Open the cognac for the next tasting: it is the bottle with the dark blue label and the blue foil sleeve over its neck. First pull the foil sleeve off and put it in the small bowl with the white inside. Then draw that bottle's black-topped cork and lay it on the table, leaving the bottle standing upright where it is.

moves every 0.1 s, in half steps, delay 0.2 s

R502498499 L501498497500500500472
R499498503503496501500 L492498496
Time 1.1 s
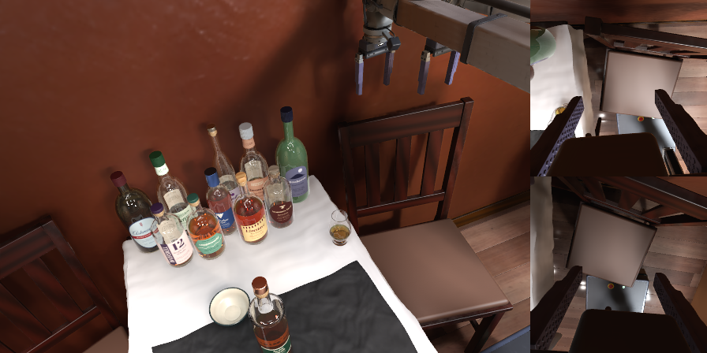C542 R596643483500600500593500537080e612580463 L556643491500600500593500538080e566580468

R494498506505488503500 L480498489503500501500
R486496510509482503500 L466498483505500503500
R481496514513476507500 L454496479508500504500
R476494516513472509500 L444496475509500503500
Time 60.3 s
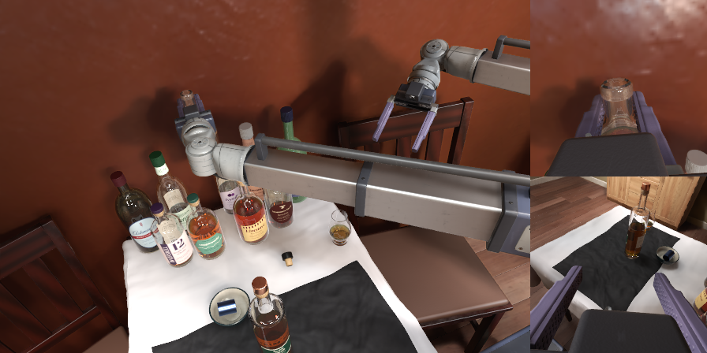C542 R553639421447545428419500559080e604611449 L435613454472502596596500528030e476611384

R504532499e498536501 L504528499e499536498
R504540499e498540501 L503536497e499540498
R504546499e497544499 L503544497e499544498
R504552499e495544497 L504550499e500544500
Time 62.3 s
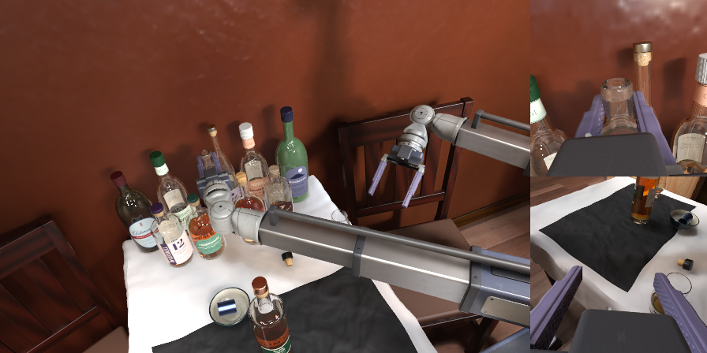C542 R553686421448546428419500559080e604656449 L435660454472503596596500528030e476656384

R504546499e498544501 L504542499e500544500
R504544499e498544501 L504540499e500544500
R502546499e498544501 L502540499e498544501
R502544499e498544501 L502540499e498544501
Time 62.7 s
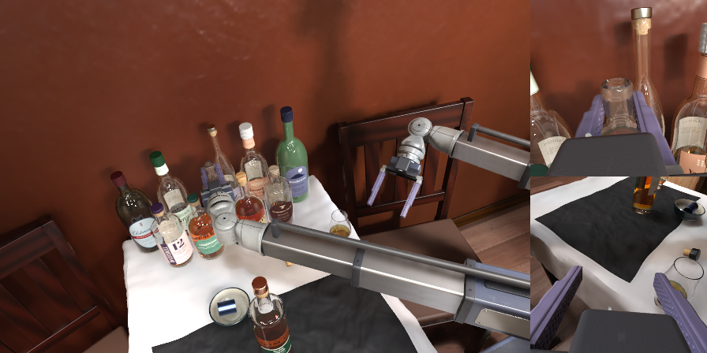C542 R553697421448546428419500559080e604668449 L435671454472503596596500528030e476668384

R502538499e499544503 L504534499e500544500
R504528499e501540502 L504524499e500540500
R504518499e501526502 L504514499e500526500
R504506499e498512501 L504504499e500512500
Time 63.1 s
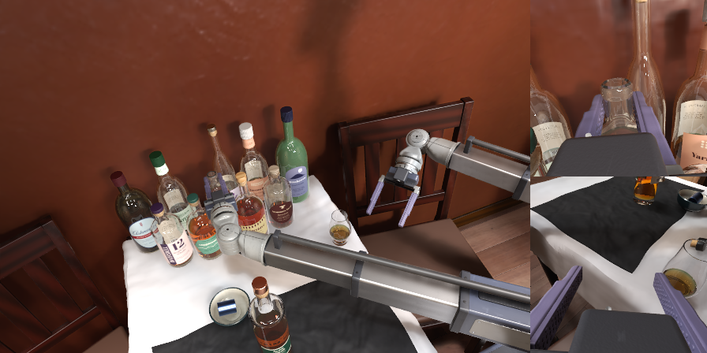C542 R553706421447545428419500559080e604678449 L435680454472502596596500528030e476678384

Re498504501 Le500504500
R502498499 L502496499
hold
hold
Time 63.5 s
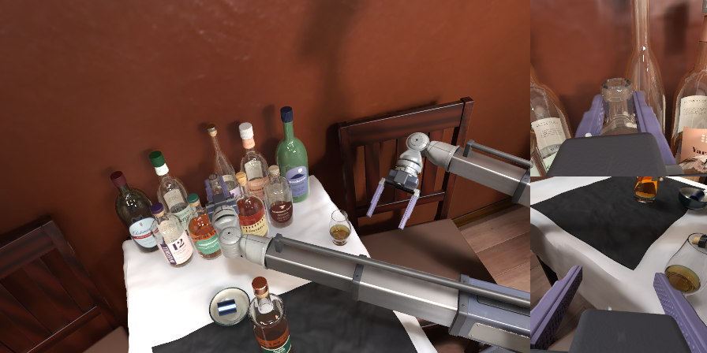C542 R553707421447545428419500559080e604679449 L435681454472502596596500528030e476679384

L502498499500500500520
hold
hold
hold
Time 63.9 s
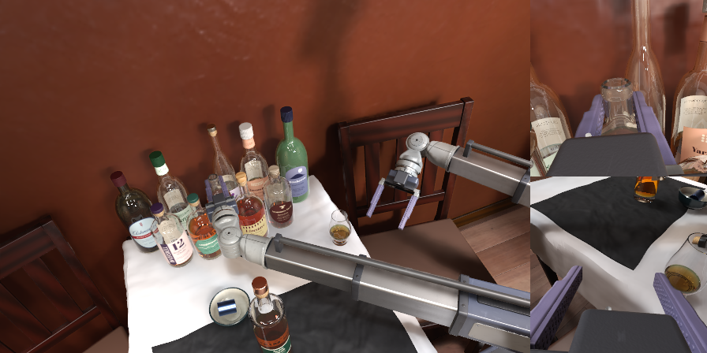C542 R553707421447545428419500559080e604679449 L435681454472502596596500528030e476679384

hold
hold
hold
hold
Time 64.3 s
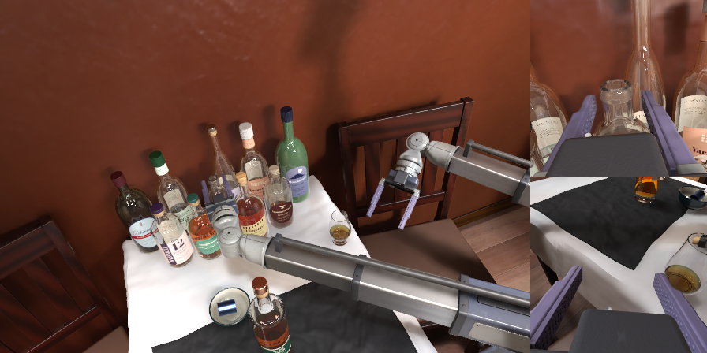C542 R553707421447545428419500559080e604679449 L435681454472502596596500528050e476679384

hold
hold
hold
hold
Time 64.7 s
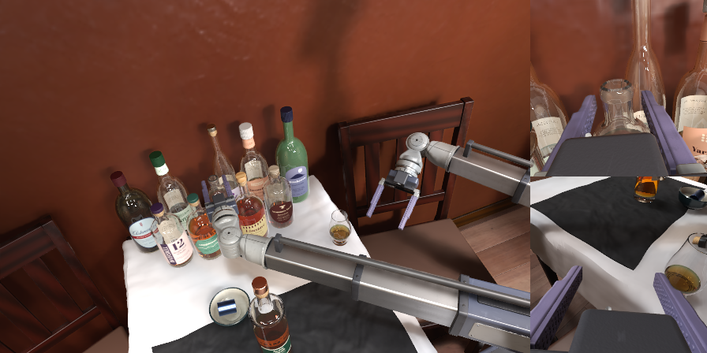C542 R553707421447545428419500559080e604679449 L435681454472502596596500528050e476679384

L501498502
hold
hold
hold
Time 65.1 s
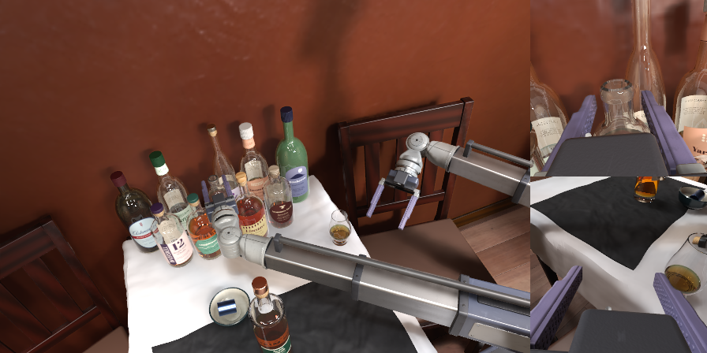C542 R553707421447545428419500559080e604679449 L435681454472502596596500528050e476679384

R502494499 L502494499
R502486499e498490501 L502484499e500490500
R502472499e498474501 L502470499e500474500
R502456499e499462503 L504454499e502462499
R502444499e501456502 L504444501e502456499
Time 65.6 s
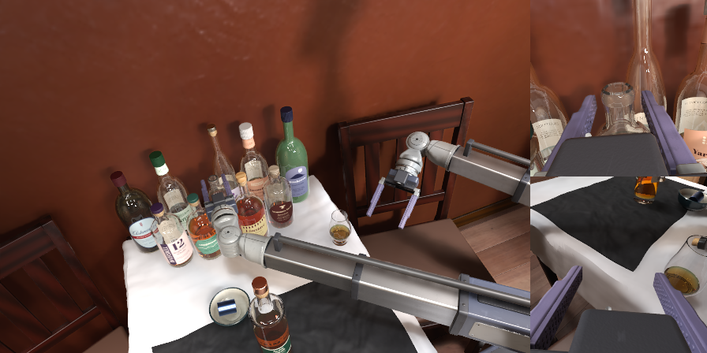C542 R553705421447545428419500559080e604677449 L435678454472502596596500528050e476677384

R503438501e501454504 L503438501e500454500
R503444501e501456504 L502444499e500456500
R502446499e501456502 L502446499e500456500
R502446499e500456500 L502446499e500456500
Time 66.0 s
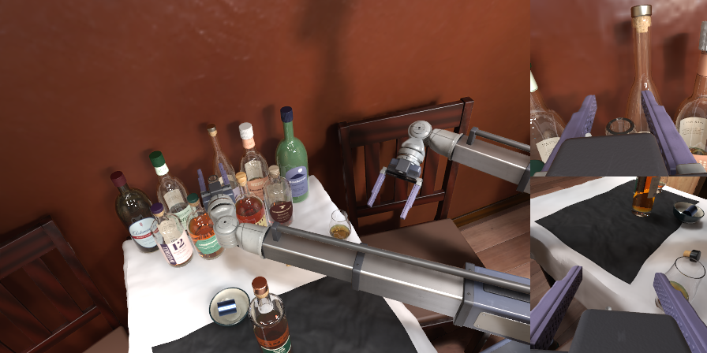C542 R553694421447543427419500559080e604666449 L435667454472500596596500528050e476666384

R502448499e500456500 L503448501e500456500
R502450499e500456500 L503448501e500456500
R502450499e500456500 L502448499e500456500
R502450499e500456500 L504452499e502456499
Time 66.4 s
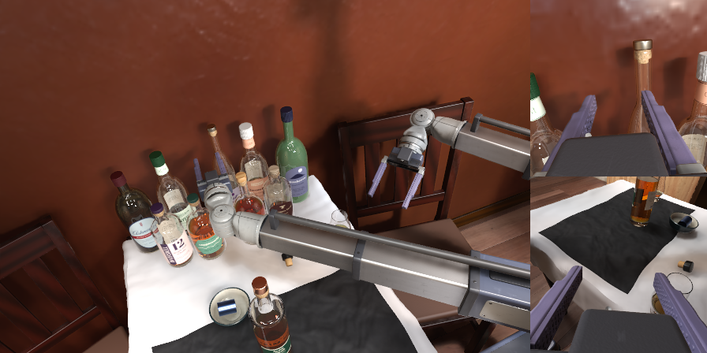C542 R553684421447543427419500559080e604657449 L435657454472500596596500528050e476657384

R502460499e497456499 L504460499e502456499
R502474499e497472499 L502474499e500472500
hold
hold
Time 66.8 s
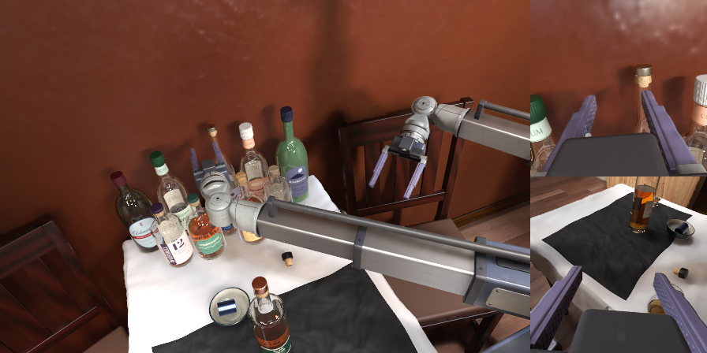C542 R553676421447545428419500559080e604648449 L435649454472502596596500528050e476648384

hold
R504498501
hold
hold
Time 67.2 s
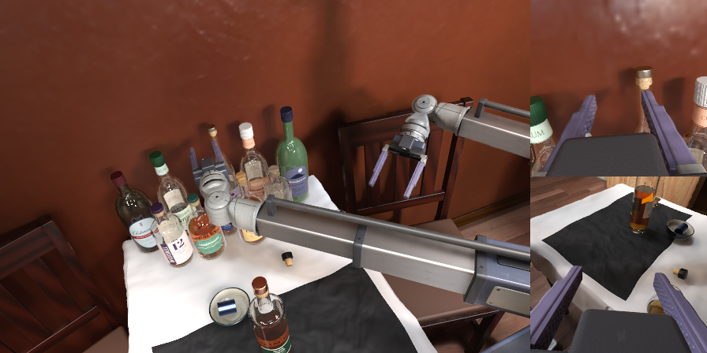C542 R553676421447545428419500559080e604648449 L435650454472502596596500528050e476648384

hold
hold
hold
hold
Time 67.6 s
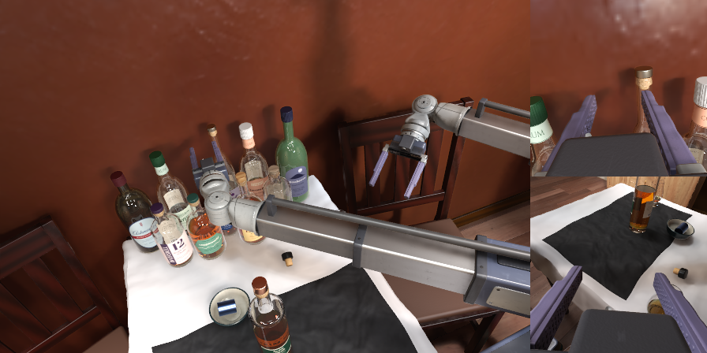C542 R553676421447545428419500559080e604648449 L435650454472502596596500528050e476648384

hold
hold
hold
hold
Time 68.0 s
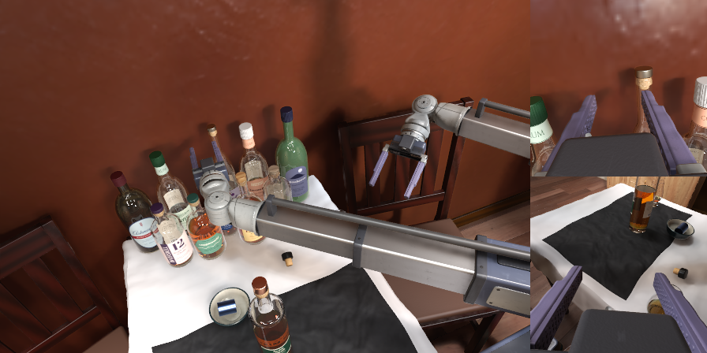C542 R553676421447545428419500559080e604648449 L435650454472502596596500528050e476648384

done
